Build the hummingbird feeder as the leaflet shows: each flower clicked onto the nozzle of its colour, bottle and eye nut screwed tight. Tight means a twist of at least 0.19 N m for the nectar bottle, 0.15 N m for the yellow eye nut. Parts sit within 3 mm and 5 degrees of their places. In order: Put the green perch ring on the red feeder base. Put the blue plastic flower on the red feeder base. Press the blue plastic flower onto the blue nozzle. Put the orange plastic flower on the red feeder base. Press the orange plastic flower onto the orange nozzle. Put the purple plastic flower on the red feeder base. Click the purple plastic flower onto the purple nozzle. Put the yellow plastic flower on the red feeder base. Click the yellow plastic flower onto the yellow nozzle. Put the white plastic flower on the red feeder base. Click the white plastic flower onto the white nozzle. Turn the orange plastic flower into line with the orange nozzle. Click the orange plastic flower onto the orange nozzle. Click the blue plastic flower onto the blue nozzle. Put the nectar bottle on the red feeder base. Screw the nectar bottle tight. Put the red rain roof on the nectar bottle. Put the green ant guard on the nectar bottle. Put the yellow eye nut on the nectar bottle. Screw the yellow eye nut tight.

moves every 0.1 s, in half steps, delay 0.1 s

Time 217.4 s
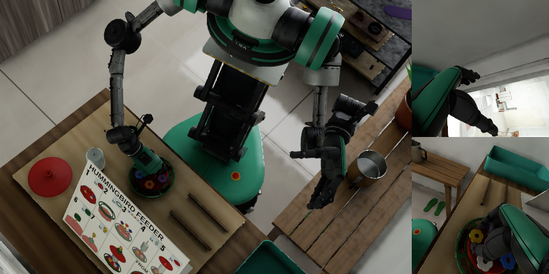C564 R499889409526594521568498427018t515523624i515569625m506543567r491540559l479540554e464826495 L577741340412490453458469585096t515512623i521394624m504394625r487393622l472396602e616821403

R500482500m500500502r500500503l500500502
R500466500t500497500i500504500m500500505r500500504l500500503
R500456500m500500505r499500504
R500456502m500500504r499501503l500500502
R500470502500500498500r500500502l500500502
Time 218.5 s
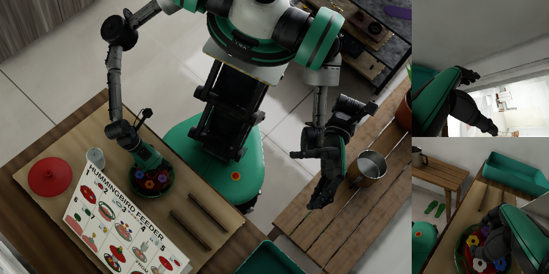C564 R499879409527594521568497427025t514519624i515575626m506543574r490540566l478539559e462823497 L577741340412490453458469585096t515512623i521394624m504394625r487393622l472396602e616821403

Rt500477501i505524500m498526543
Rt501474498i506523498m499549543l501500501
Rt501482497i506515497m501557526
Ri504507498m502535507
Rm501518500
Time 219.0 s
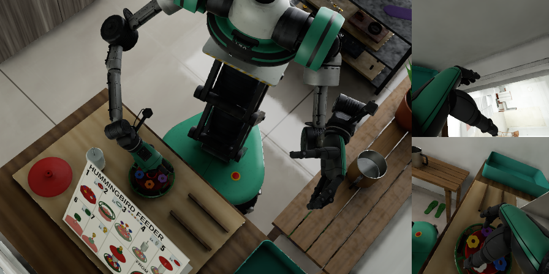C564 R499879409527594521568497427095t515490623i522604625m505596625r490540566l479539560e462823497 L577741340412490453458469585096t515512623i521394624m504394625r487393622l472396602e616821403

hold
hold
hold
hold
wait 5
R491488531495502506500t500504501i500497501m500498500
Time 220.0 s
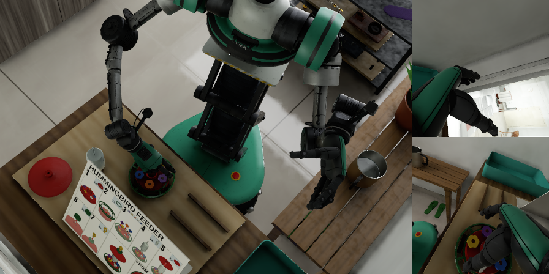C564 R499879409527594521568497427096t515488623i523606624m506606625r490540566l479539560e462823497 L577741340412490453458469585096t515512623i521394624m504394625r487393622l472396602e616821403

R476476558491504511500t500511501i500489501m500492500
R446468559486506517500t500510501i500485501m500487500
R420466540486506517500t500508500i500493500m500487500
R400466518486506517500t499506500i500496500m500494500e474460544
R393470501488504515500m500499500
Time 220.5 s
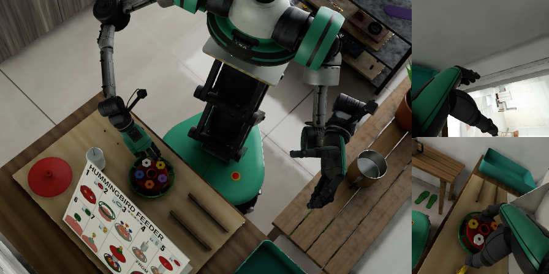C564 R482872420514599509565498424076t515501624i523593625m506592625r490540566l479539560e453815514 L577741341412490453458469586096t515512623i521394624m504394625r487393622l472396602e616821403

R393474487490504515500t500509501i500494500m500497500r500500499l500500499
R394476477493504513500t500501500i501499500m500498500r500499500l500499500
R397478468493504511500t500499500r500500501
R401482462493504509500i500502500r500500501
R413486463493502509500r500501500
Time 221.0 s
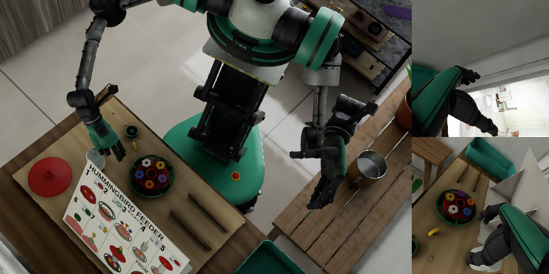C564 R457867414504600502562499422071t515504624i524590625m506590625r490540566l479538560e452812513 L577741340412490453458469585096t515512623i521394624m504394625r487393622l472396602e616821403

R433488469495502508500l500501500
R464492482
R487496493
R498500500
hold
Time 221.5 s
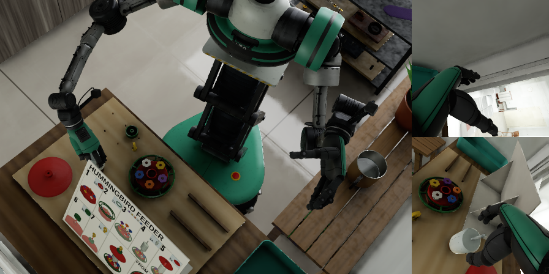C564 R445865408500600499561499421072t515504624i523590625m506590625r490541566l478539560e453812505 L577741340412490453458469585096t515512623i521394624m504394625r487393622l472396602e616821403

hold
hold
hold
hold
hold
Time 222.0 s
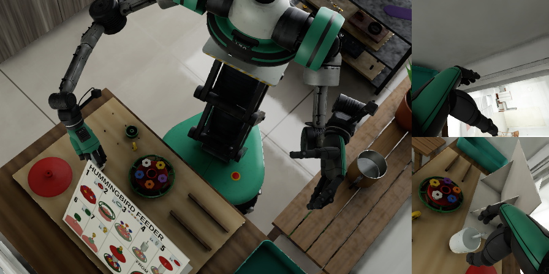C564 R445865408500600499561499421072t515504624i523590625m506590625r490541566l478539560e453812505 L577741340412490453458469585096t515512623i521394624m504394625r487393622l472396602e616821403

R502520500
R502540500500498500500
R502546500
R500536500
R500522500
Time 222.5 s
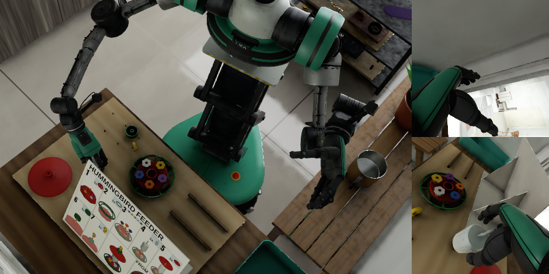C564 R445873408500600499562499421072t515504624i523590625m506590625r490541566l478539560e454815504 L577741340412490453458469585096t515512623i521394624m504394625r487393622l472396602e616821403

hold
hold
hold
Rt500506500i500495500m500495500
hold
Rt500506500i500495500m500495500
